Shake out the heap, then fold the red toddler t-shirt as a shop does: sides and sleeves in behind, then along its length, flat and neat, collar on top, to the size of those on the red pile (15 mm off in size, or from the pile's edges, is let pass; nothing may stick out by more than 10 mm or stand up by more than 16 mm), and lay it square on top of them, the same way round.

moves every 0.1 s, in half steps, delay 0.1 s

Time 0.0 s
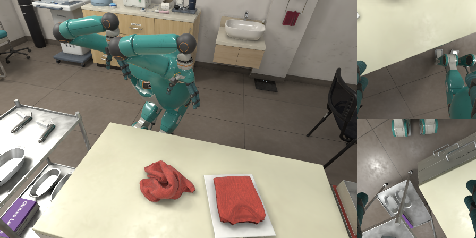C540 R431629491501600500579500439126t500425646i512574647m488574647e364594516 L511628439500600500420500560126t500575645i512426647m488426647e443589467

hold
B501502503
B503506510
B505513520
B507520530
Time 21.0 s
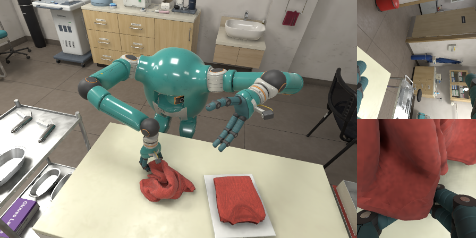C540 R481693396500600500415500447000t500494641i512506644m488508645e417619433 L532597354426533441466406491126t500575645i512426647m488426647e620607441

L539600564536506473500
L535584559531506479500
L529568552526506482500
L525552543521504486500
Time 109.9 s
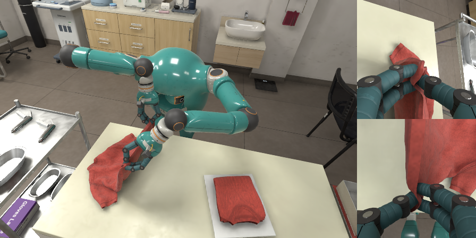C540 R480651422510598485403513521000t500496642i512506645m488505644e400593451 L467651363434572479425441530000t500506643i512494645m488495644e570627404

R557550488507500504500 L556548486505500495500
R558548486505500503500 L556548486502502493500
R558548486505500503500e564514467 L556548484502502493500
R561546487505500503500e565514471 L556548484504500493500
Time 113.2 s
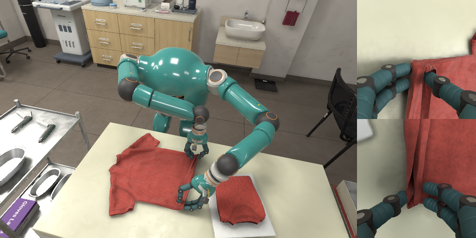C540 R530689411503600496403503522018t500482646i512517647m488517647e457616431 L517689351445582485418449526018t500519646i512483647m488483647e599640415

R506500498 L506500498500502500500m500497500
Rm500502500
L500500500
hold
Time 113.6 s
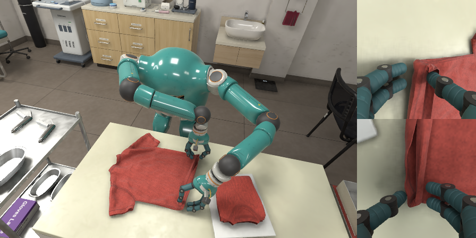C540 R531689411503600496403503522026t500478646i512521647m488521647e458617431 L518689351445582486418449527027t500523646i512479647m488479647e600640415

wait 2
R525488493t500497500i500503500m500503500 L527486494499500498500t500503500i500497500m500497500
R547474489500502500500i500504500m500504500 L549472490499498496500m500496500
R532452495500506500500t500496500i500505500m500505500 L542452501499496488500t500504500i500496500m500495500
R502434499499510498500 L520436511496496478500
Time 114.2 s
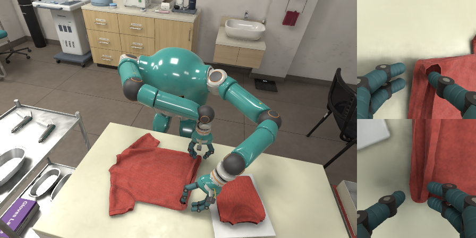C540 R536686409502600496403503523030t500476646i512523647m488523647e464616432 L524686350446583485417451527031t500525646i512477647m488477647e602638417

R480426502499512498500t500496500i500504500m500504500 L505428511494496473500t500504500i500496500m500496500
R475428507499514498500 L500430508495496474500
R473434508500516500500t500497500i500503500m500503500 L499434504495498483500t500503500i500497500
R469440509500516500500t500497500i500503500m500503500 L497440503497498488500t500503500i500497500m500497500
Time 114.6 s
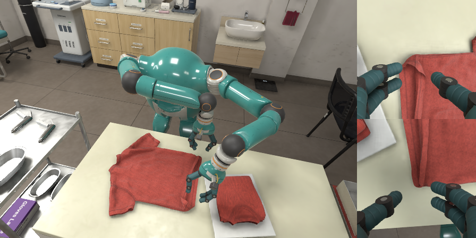C540 R534671410503600495405505531039t500472646i512527647m488528647e460608433 L526671352461590480409467525039t500529646i512473647m488472647e601628416

R461446509502518499500 L492444502497498490500m500498500
R455446511502518499500t500498500i500502500m500502500e457460508 L488446501497500490500t500502500i500498500m500498500
R450450514500518500500 L486448502496500493500
R446452515500518500500t500498500i500502500m500502500 L484448502496498493500t500502500i500498500m500498500
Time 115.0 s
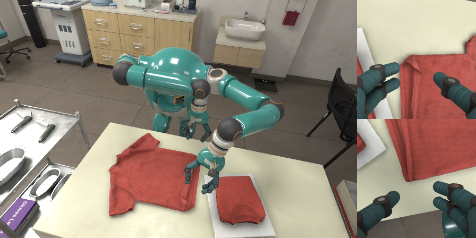C540 R526658412503600495410505544044t500469646i512530647m488530647e452599435 L525658353469592478407475525044t500531646i512470647m488470647e597622414

R440454517502518499500 L481450499495498491500
R432458517502518499500t500498500i500503500m500502500 L476454496495498491500t500502500i500497500m500497500
R429462520502518499500t500498500 L472458496498498492500
R425464521502518499500t500497500i500502500m500502500 L470460496498498492500t500502500i500498500m500497500
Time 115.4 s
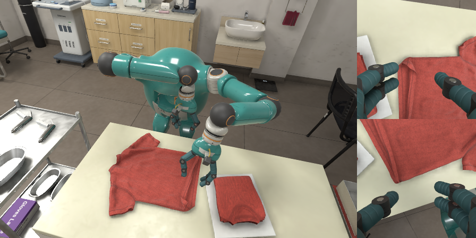C540 R513648416503600495417505556048t500467646i512532647m488532647e438592437 L521647352475593474405481524048t500533646i512468647m488468647e590617411

R417470524500518500500t500498500 L467462493495498491500m500498500
R419476523500518500500e425480530 L466468491495500491500
R450484514 L477482494
L493494498
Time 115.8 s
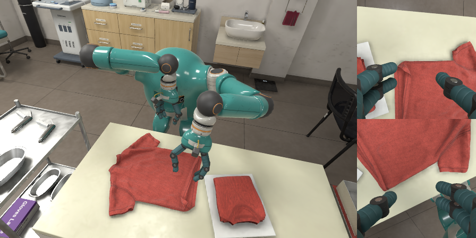C540 R495641421503600495426506567052t500465646i512534647m488534647e421588443 L514639351481594472404488524052t500535646i512466647m488466647e580612408

R502502499502500501500
hold
hold
hold
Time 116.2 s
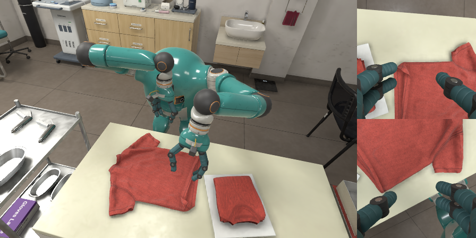C540 R494641421503600495427505568052t500465646i512534647m488534647e419587444 L513638350482594471404488524052t500535646i512466647m488466647e579612408

hold
L499500498
L498500499
hold
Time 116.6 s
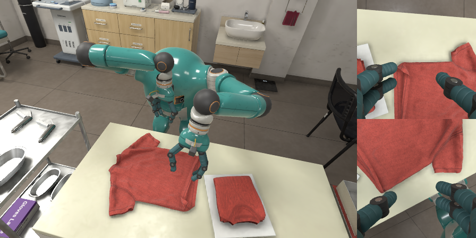C540 R493641421503600496427505568052t500465646i512534647m488534647e419587444 L513638350482594471404488524052t500535646i512466647m488466647e579612408

hold
hold
R495508505500512500500t500501500i500499500m500499500 L504514501504484501500t500499500m500501500
R489516512500524500500 L510528499509470502500i500501500
R484522517502528501500t500505499i500496499m500496499 L510534497509466504500t500496499i500504499m500503499
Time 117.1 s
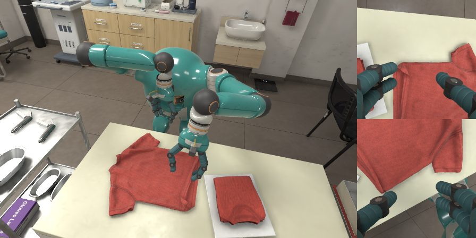C540 R493641422503600495429505570052t500465646i512534647m488534647e419587444 L513639350483594472403488519052t500535646i512466647m488466647e579612408

R483528519502526501500t500504500m500497500 L510536497509468504500t500498500i500502500m500503500
R481532522502526501500t500505499i500496499m500496499 L510538499509468502500t500496499i500503499m500503499e502504499
R479536522502528501500t500510498i500492499m500492499 L508540500511466501500t500499500i500501500m500502500e499510498
R476540526502528499500t500502500i500499500m500498500 L506542500511466503500t500497500i500503500m500502500e499516496
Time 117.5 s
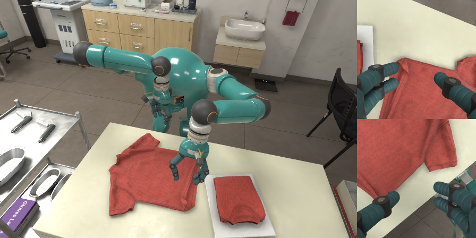C540 R489647426501600497445504583044t500469645i512530646m488530646e415588445 L516647350487596475401485493046t500532645i512469647m488469646e579614407

R477542527502526499500t500506499i500495499m500495499 L506546500509466504500t500499500i500502500
R477546527502526501500t500500501i500500501m500500501 L506548500509466502500t500496500i500503500m500502500
R475548530502526501500t500500501i500499501m500499501 L506546500511468501500t500499500i500501500m500502500
R473550530502526501500t500501500i500499500m500499500 L506548500511468503500t500497500i500503500m500502500
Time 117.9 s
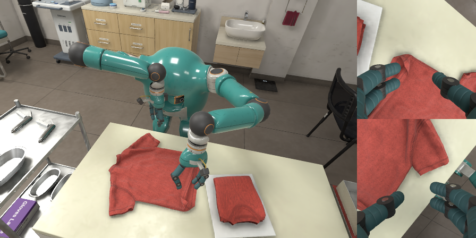C540 R484657432500600498464502593033t500475644i512525646m488525646e411589446 L517657350491597479407485467041t500529645i512471646m488471646e579618407

R473552530502528499500t500501500i500498500m500498500e479508508 L504550501509468504500t500499500i500502500m500502500
R472556535502528499500t500504499i500497499m500497499 L504554501507468502500t500497500i500503500m500502500
R469562538502528499500t500502500i500498500m500497500 L504556501507470502500t500499500i500501500m500502500
R466570543500528500500t500503500i500498500 L502558501507472502500t500497500i500502500
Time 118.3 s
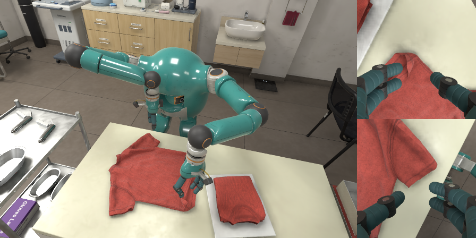C540 R478669439500600499484500599031t500476645i512524646m488524646e406592447 L519669351494599484418486444036t500527645i512474646m488473646e579623406

R466570543500526500500t500509497i500493498m500492498 L502558501505474503500t500494498i500505499m500505499
R479544527500516500500t500501500i500499500m500499500 L502536501502484501500t500501500i500500501m500501500
Rt500497501i500500501m500501501 Li500499501
Li500498500m500499501
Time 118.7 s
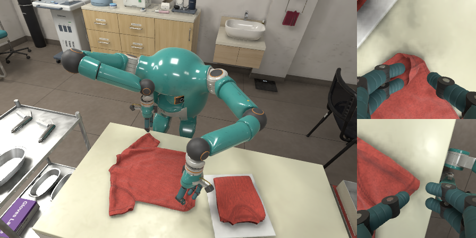C540 R472682447500600500501500600020t500482643i512520645m488519645e402597447 L519680351495599487430487430029t500523644i512477646m488476646e579628406

Ri500501501 L500500500i500499500
R500502500 L500504500
R500514500 L500518500
R500526500 L501532502
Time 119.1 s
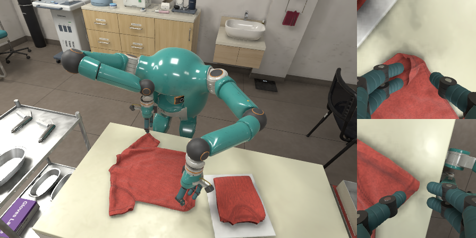C540 R472682447500600500502500600027t500477645i512522647m488521647e402597447 L519680351495599487430487430034t500526645i512475647m488475647e579629406

R500532500e507510490 L502538501
R500530500 L502536499
R500518500 L500522500
hold
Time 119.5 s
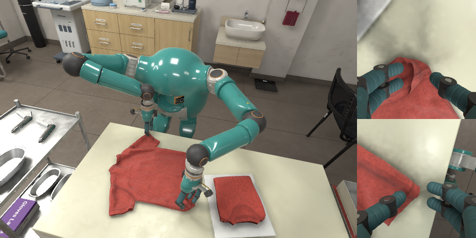C540 R472688447500600500502500600027t500477645i512522647m488521647e403600445 L520687351495599487430487430034t500526645i512475647m488475647e580632406

hold
hold
hold
R500504500
R500508500
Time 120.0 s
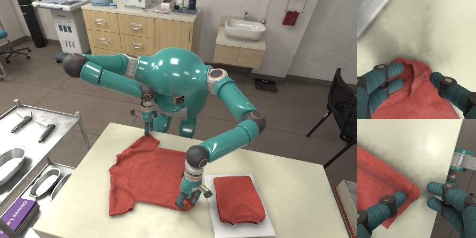C540 R472689447500600500502500600027t500477645i512522647m488521647e403600445 L520688351495599487430487430034t500526645i512475647m488475647e580632406

R500510500
R502510499
R502510499
R500508500
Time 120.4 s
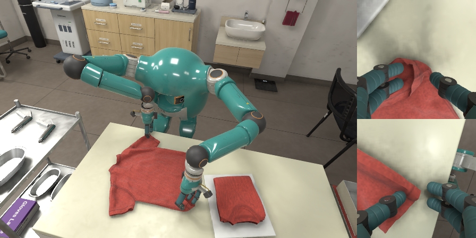C540 R472691447500600500502500600027t500477645i512522647m488521647e404601444 L520688351495599487430487430034t500526645i512475647m488475647e580632406

R500508500
R500510500
R500500500t500499501
hold
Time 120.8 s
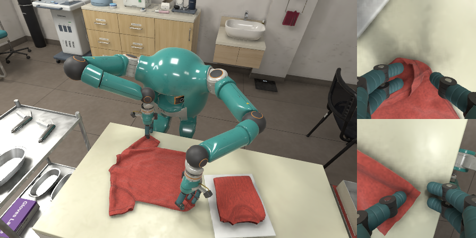C540 R472692447500600499502501600027t500478645i512522647m488522647e404602443 L520688351495599487430487430034t500526645i512475647m488475647e580632406

Rt500499501
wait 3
Rt500498501
hold
R498502501t500505500i500495500m500495500
hold
Rt500505500i500495500m500495500
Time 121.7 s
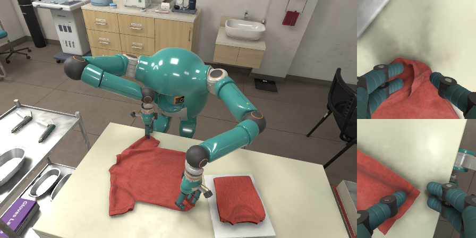C540 R472692447500600499502501600026t500478646i512521647m488521647e404602443 L520688351495599487430487430034t500526645i512475647m488475647e580632406

Rt500503499i500498499m500497499
Rt500510496i500492497m500492497
Rt500503499i500497499m500497499
Rt500507497i500494498m500494498
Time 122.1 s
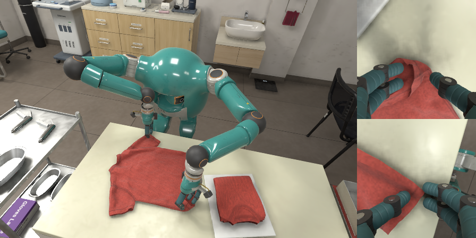C540 R472692447500600499502501600013t500485644i512515646m488515646e404602443 L520688351495599487430487430034t500526645i512475647m488475647e580632406

R500502500t500510496i500492497m500491497
R500504500i500492498m500492498
R500504500t500505499i500496499m500496499
R500504500t500500501i500499501m500500501
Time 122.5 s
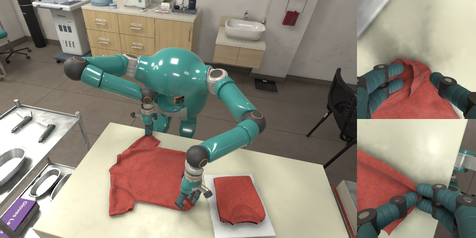C540 R472693447500600500502500600000t500494641i512508643m488507643e404603443 L520688351495599487430487430034t500526645i512475647m488475647e580632406

Rt500498502i500501501m500501501
R500504500t500497502i500501501m500502501
Rt500496502i500502501m500502501
Rt500503500i500496499m500497499
Rt500511495i500489496m500490496
R500504500t500519489i500483492m500483492
Rt500519489i500483492
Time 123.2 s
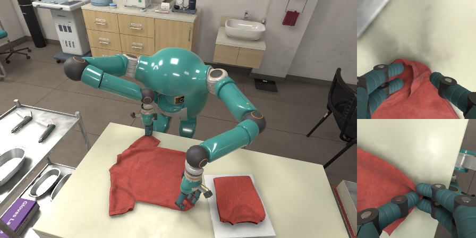C540 R472693447500600499502501600000t500495642i512507644m488506644e404603443 L520688351495599487430487430034t500526645i512475647m488475647e580632406

R498502501t500519489i500483492
Rm500485493
hold
Ri500482491m500484492
Rt500519488
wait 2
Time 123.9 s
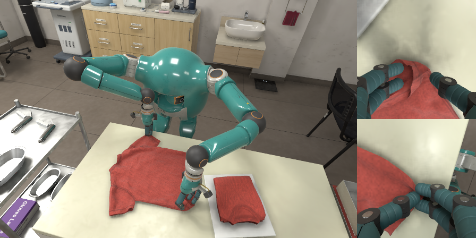C540 R472693447500600500502500600000t500496641i512506644m488504644e404603443 L520688351495599487430487430034t500526645i512475647m488475647e580632406

Lt500492500i500505500m500509500
Lt500489500m500510500
R500504500 Lt500494501i500506500m500505500
Lt500496500i500506500m500505500
Lt500498500i500506500m500503500
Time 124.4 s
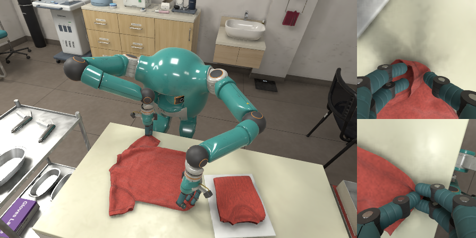C540 R472693447500600500502500600000t500496641i512506644m488504644e404603443 L520688351495599487430487430019t500518646i512480647m488483647e580632406

Lt500496499i500502499m500503499
Lt500492497i500505498m500506498
Rt500519489 Lt500500501i500501500m500501500
Lt500497501i500503501m500503501
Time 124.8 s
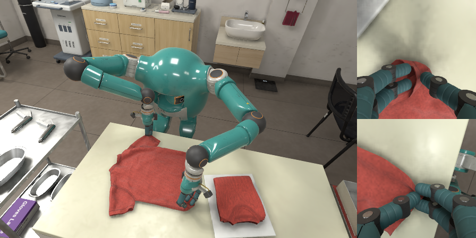C540 R472693447500600500502500600000t500496641i512506644m488504644e404603443 L520688351495599487430487430009t500512644i512486646m488488646e580632406

Li500503501m500503501
Lt500495500i500505500m500505500
Lt500495500i500505500m500506500
Rm500484491 Lt500495500i500505500m500505500
Lt500495500i500505500m500505500
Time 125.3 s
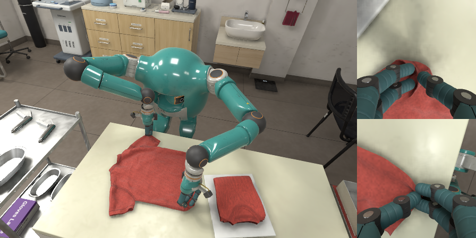C540 R472693447500600500502500600000t500497641i512507645m488504644e404603443 L520688351495599487430487430001t500509645i512490647m488492647e580632406

Lt500495500i500506500m500506500
Lt500495500i500506500m500506500
Li500506500m500506499
Lt500487494i500509496m500512495
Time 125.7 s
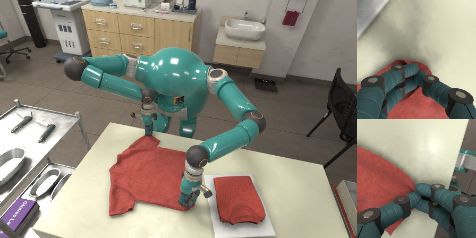C540 R472693447500600500502500600000t500497641i512507645m488504644e404603443 L520688351495599487430487430000t500505647i512495647m488495648e580632406

Lt500476486i500518490m500520489
Lt500469479i500524485m500525485
Lt500472480
Li500522487
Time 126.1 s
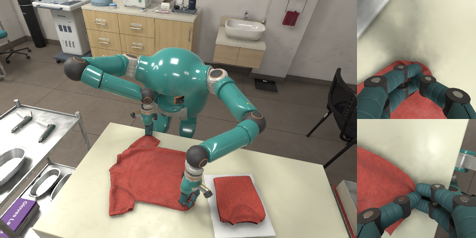C540 R472693447500600500502500600000t500497641i512507645m488504644e404603443 L520688351495599487430487430000t500500645i512498646m488500646e580632406

Lt500478484m500519488
hold
hold
hold
Lm500518489
L502500499
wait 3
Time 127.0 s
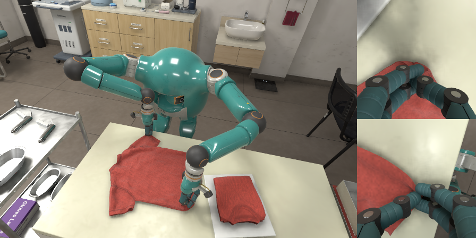C540 R472693447500600500502500600000t500497641i512507645m488504644e404603443 L520688351495599487430487430000t500497643i512502645m488503645e580632406

hold
Lt500482487i500515491m500515491
Lt500498496i500500497m500500497
Lt500518501i500484501m500482501
Lt500520502i500480502m500476502
Lt500522504i500481503
Lt500518504i500486502
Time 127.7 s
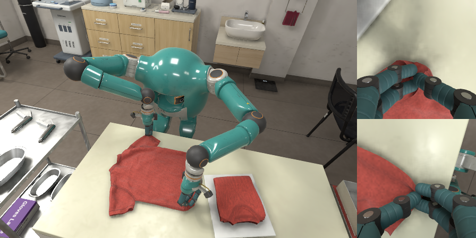C540 R472693447500600500502500600000t500497641i512507645m488504644e404603443 L520688351495599487430487430005t500510643i512488645m488489645e580632406

hold
hold
hold
hold
L500506500
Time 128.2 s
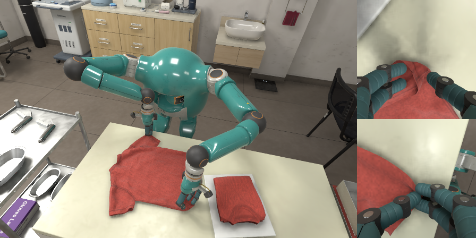C540 R472693447500600500502500600000t500497641i512507645m488504644e404603443 L520688351495599487430487430026t500522645i512479646m488479646e580632406

L498512499
L498514499
L498512499
hold
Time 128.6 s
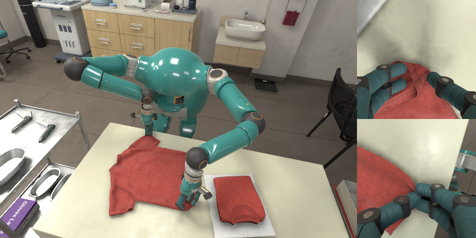C540 R472693447500600500502500600000t500497641i512507645m488504644e404603443 L520690351495599487430487430026t500522645i512479646m488479646e580633406

L500502500
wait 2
Lt500496500i500504500m500504500
hold
Lt500496500i500504500m500505500
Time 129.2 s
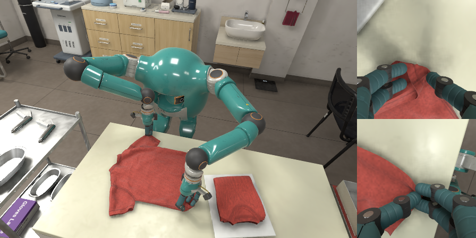C540 R472693447500600500502500600000t500497641i512507645m488504644e404603443 L520691351495599487430487430023t500521645i512480646m488481646e580634406

Lt500496500i500504500m500505500
Lt500496500i500504500
Lt500495499i500503499m500503499
Lt500485494i500511496m500511496
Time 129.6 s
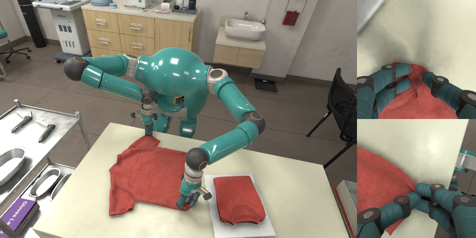C540 R472693447500600500502500600000t500497641i512507645m488504644e404603443 L520691351495599487430487430013t500516645i512485646m488486646e580634406

Lt500478489i500517493m500518493
Lt500478487i500518492m500519491
Lt500484491i500514494m500516493
Lt500487493i500513495
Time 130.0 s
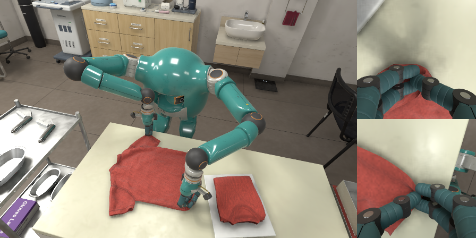C540 R472693447500600500502500600000t500497641i512507645m488504644e404603443 L520691351495599487430487430000t500499638i512496642m488499641e580634406

Lt500489494
Lt500488493i500513494m500510495
Lt500487493i500514494m500511495
hold
R499500502 L503498497t500487492i500514493m500512494
R495492505 L508494491t500486491i500515492m500513493
R494488508 L511490488
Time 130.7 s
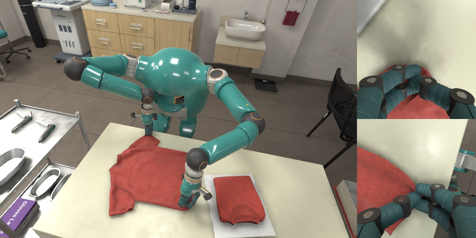C540 R471693447500600500502500600000t500497641i512507645m488503644e404603443 L520691350495599487430487430000t500498639i512498643m488501642e580634406

R496488509i500481491 L513492486
R496492509 L513496486
R494496510t500519488 L513498486t500485491
R494500508 L511500487
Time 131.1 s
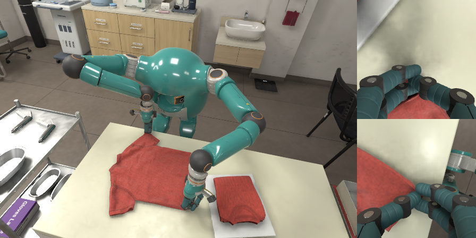C540 R470690449500600500502500600000t500497642i512507645m488503644e402601444 L523689348495599487430487430000t500498639i512498643m488501642e580633406

hold
Li500515492m500513493
L500500500
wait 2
Lt500489494i500512495m500510495
Lt500495497i500507497m500505498
L501482504502498499500t500498498i500505498m500503499
L504446513504494499500t500504501i500499500m500497501
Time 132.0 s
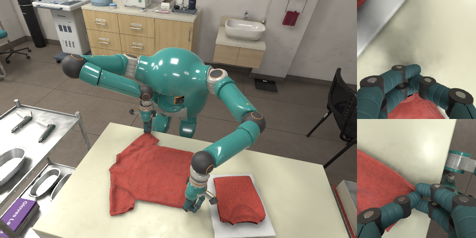C540 R470691450500600500502500600000t500497641i512507645m488503644e402601445 L524689346495599487430487430000t500498640i512497644m488500643e580633406

L507420523505492496500t500513504i500491502m500488503
L509418531507492496500t500520505i500485502m500482503
Rm500484491 L508424535508490498500t500517505i500489502m500485503
L506428542506488498500t500512502i500491501m500489501
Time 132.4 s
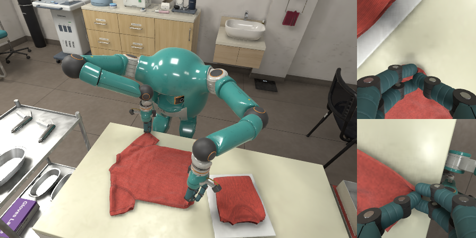C540 R470690450500600500502500600000t500497641i512507645m488503644e402601445 L525675351497600490433491426001t500509643i512490646m488491646e581626406

L505434548506486498500t500507501i500494500m500494500
L504438557506486498500t500504501i500496500
L503440563506486498500t500503500i500497500m500497500
Ri500480490m500490495 L503444570508486498500e519462515
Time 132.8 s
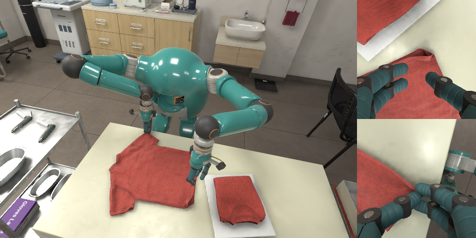C540 R470691450500600500502500600000t500499641i512507645m488498641e402601445 L526660362499600494441494419024t500521645i512481647m488481647e584619408

L501448577508486500500t500502500i500497500m500498500e522452521
Rt500515491m500489495 L499452584506486498500i500498500m500498500e523454523
L499464571506488498500e518462520
Rt500516490m500488494 L500484535e507478510
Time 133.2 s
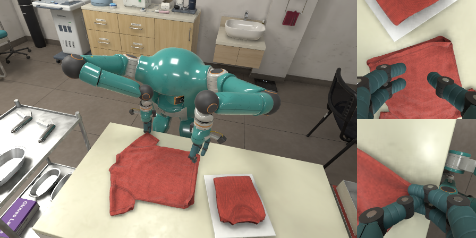C540 R470690450500600500502500600000t500502640i512497642m488498642e402601445 L526648379500600498451498413028t500523645i512478647m488478647e589610412

Ri500489494 L500498508
Rm500487493
hold
hold
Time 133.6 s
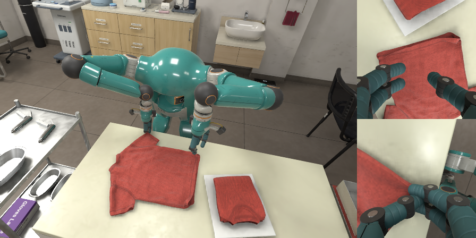C540 R470691450500600500502500600000t500502640i512498642m488498642e402601445 L526646383500600500453500412029t500523646i512478647m488477647e590607414

R499492498t500514491i500490495m500489495 L507522523500508500500t500502500i500499500m500499500
R499486498t500505497i500498499m500497499 L514544548500516500500t500503500i500497500m500497500
R499484498t500489503i500511503m500510503 L516552558500520500500
R499486496t500487505i500513504m500512504 L515554554500522500500t500503500i500497500m500497500
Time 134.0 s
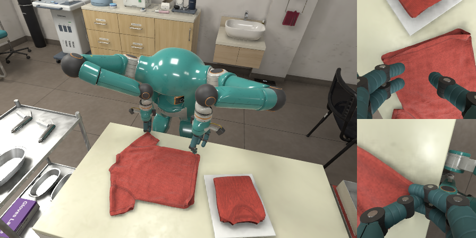C540 R470689450500600500502500600000t500501641i512499643m488500643e401601446 L528652390500600500446500416033t500525646i512476647m488476647e594609415

R498490494t500481505i500518504m500516504 L514556550500522500500
R498492494t500486505i500512503m500511503 L514558548501520502500i500498500m500498500
R498494494500498500500t500482504i500516503m500515502 L511558547502518501500t500501500
R500496492500496500500t500495501i500505501m500505501 L510560543502518499500
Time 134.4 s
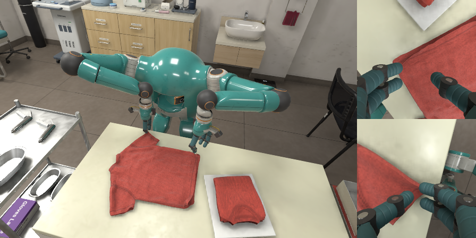C540 R469686449500600500501500600009t500486645i512513646m488513646e400599447 L531665401500600500433500425037t500528646i512473647m488473647e602613419

R500498492500494500500t500490500i500510500m500510500 L511564540500518500500e518514512
R500500492500494500500t500496500i500504500m500503500 L511566538500516500500e520514511
R499500490500494500500t500491500i500509500m500509500 L508568537500516500500e514518506
R499500490500494500500 L507564531500516500500
